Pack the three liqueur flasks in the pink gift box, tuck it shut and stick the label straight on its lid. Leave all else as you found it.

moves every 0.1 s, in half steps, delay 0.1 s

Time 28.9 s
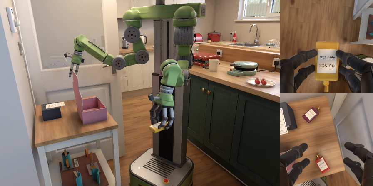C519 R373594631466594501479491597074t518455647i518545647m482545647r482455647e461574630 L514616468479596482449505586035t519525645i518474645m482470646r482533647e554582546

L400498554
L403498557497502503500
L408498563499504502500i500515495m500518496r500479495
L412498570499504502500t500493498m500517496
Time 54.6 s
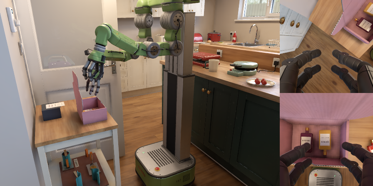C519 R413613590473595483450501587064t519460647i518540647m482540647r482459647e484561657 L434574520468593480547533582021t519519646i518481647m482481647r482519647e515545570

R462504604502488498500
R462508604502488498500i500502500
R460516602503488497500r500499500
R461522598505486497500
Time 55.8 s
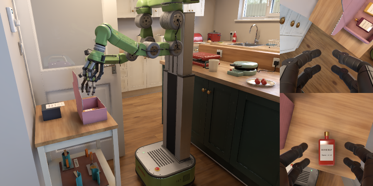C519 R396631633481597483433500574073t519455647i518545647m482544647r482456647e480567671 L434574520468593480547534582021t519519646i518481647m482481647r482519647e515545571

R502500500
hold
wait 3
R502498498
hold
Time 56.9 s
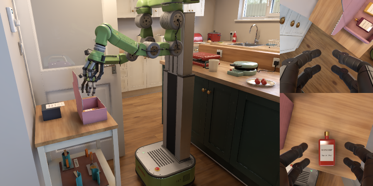C519 R396633633481597483433500575073t519455647i518545647m482544647r482456647e480567671 L434574520468593480547534582021t519519646i518481647m482481647r482519647e515545571

R502538500500502500500
R502540500500502500500
R502536500t500503500i500497500m500497500r500503500
R503532503t500508500i500492500m500492500r500508500
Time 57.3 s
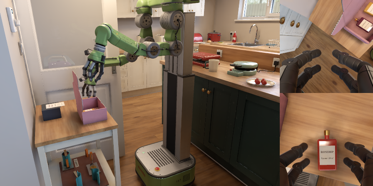C519 R396641632481597483435500576073t519455647i518545647m482544647r482456647e480569671 L434574520468593480547534582021t519519646i518481647m482481647r482519647e515545571

R502524502t500512500i500488500m500488500r500512500
R502518500t500512500i500488500m500488500r500512500
R502512500t500504500i500497500m500497500r500503500
R504508501t500505499i500492499m500492499r500508499
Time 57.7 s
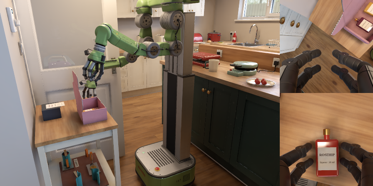C519 R396646633481597483435500576050t519468647i518534647m482533647r482467647e479570670 L434574520468593480547534582021t519519646i518481647m482481647r482519647e515545571

R502502500500502500500t500511497i500484496m500483496r500517496
R502500500t500518495i500474492m500473492r500526492
Rr500526492
Ri500476493
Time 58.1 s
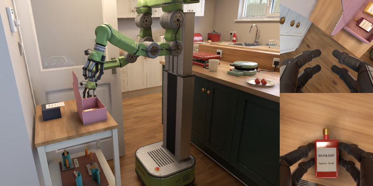C519 R396646632481597483435500576045t519470646i518531646m482531646r482469646e479570670 L434574520468593480547534582021t519519646i518481647m482481647r482519647e515545571

hold
hold
R502490500
R502478500
R502454492
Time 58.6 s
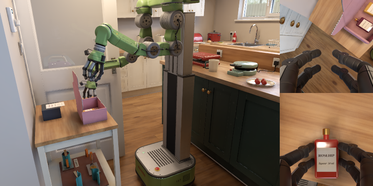C519 R396644632481597483435500576041t519472646i518529645m482531646r482469646e479570671 L434574520468593480547534582021t519519646i518481647m482481647r482519647e515545571

R506434481500502502500e507490495
R512420456499506504500t500508498i500484496m500478494r500523494e509490490
R521422433499508504500t500506499i500486497m500480495r500520495
R524426415497510503500t500505499i500487497m500482495r500519495
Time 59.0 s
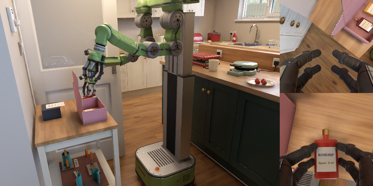C519 R399630624478596483438499578034t519476645i518526645m482531646r482468646e482567669 L434574521468593480547534582021t519519646i518481647m482481647r482519647e515545571

R527436408497510503500t500504499i500489497m500483496r500518496
R533450403497512503500t500503499i500491498m500486497r500516497
R539466400497514503500t500502499i500493498m500487497r500514497
R546484400498514502500t500501499i500494498m500489497r500513497
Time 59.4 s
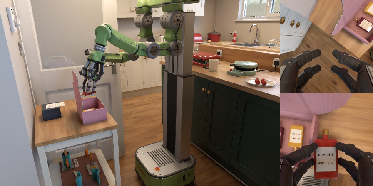C519 R405620604474595484446499584034t519475645i518526645m482531646r482468647e482564662 L434574520468593480547533582021t519519646i518481647m482481647r482519647e515545571

R545494395498512498500
R541498394501512496500r500514497
R532496395501514494500t500504499i500492498m500486497r500517496
R523502407499512494500t500506499i500489497m500484496r500520495
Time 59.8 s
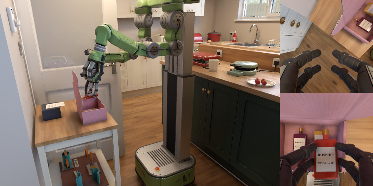C519 R413619582474596488454499589035t519475645i518526645m482530646r482467647e479558648 L434574520468593480547534582021t519519646i518481647m482481647r482519647e515545571

R517508426499508494500t500507498i500487496m500482495r500521494
R509516461501504496500
R505516489t500506498i500488497m500484496r500519495
R503510503498500500500t500505498i500489497m500485496r500518496
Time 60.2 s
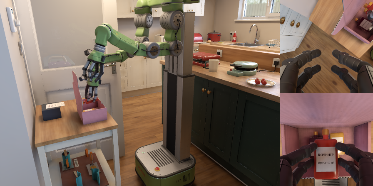C519 R415622571477597490458499591035t519475645i518526645m482530646r482468646e476555639 L434574520468593480547533582021t519519646i518481647m482481647r482519647e515545571

Ri500490497
Rt500504499m500486497r500517496
Rt500505499i500489497m500485496r500518496
Rt500506499i500488497m500483496r500519496
R500498502
